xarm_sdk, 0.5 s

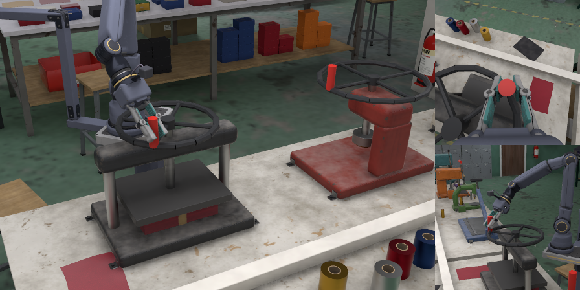R 408 229 354, 29 63 -72, 91 -41 0, 23. Camera 1454 717 934, -84 -27 -47, -31 95 1
arm.set_servo_cartesian([407.9, 229.4, 353.9, -180.0, -43.6, 65.5])
arm.set_gripper_position(205)

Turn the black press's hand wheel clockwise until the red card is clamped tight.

arm.set_servo_cartesian([375.1, 126.8, 352.9, -180.0, -35.6, 60.0])
arm.set_gripper_position(149)
